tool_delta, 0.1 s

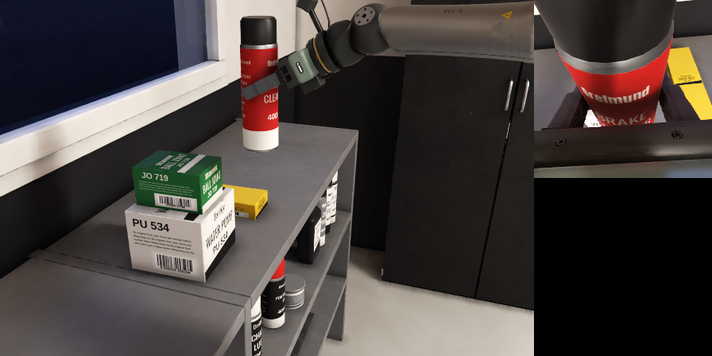R -17 191 855, -82 48 31, 35 0 94, 63. Camera 877, 0 39 92, 100 0 0

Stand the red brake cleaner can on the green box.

R531487540500501500494
